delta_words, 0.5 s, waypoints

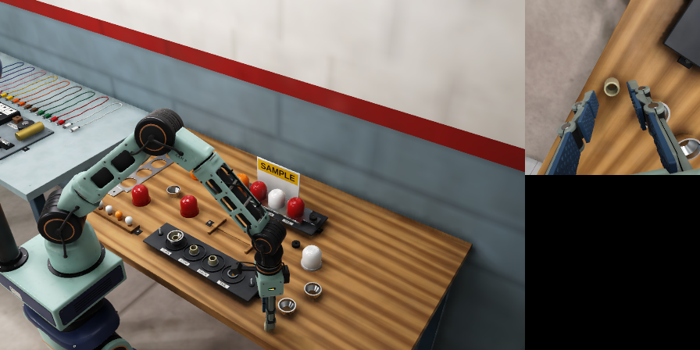R 7 1126 907, -1 100 0, -16 0 99, 44. Base. Camera 1190, 0 59 81, 100 1 0

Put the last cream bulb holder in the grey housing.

R down 31 near 1 tipaway 0 B500500500
